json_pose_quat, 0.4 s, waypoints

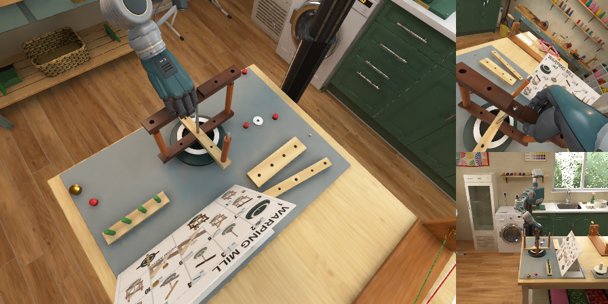R 575 -515 265, -4 3 -100, 67 75 -1, 27, tips 14 26 124, 21 67 125, 4 68 125, -12 68 121, -28 65 110. Base. Camera 909 -408 726, -42 3 -91, -10 99 9
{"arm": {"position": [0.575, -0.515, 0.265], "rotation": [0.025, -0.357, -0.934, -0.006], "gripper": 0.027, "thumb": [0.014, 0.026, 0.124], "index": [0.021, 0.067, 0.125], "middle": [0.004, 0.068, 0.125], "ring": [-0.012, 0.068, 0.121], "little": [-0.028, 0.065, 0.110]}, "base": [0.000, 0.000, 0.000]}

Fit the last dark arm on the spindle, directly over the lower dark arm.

{"arm": {"position": [0.574, -0.515, 0.263], "rotation": [0.026, -0.357, -0.934, -0.006], "gripper": 0.012, "thumb": [0.016, 0.048, 0.118], "index": [0.021, 0.054, 0.122], "middle": [0.005, 0.062, 0.123], "ring": [-0.012, 0.065, 0.120]}}
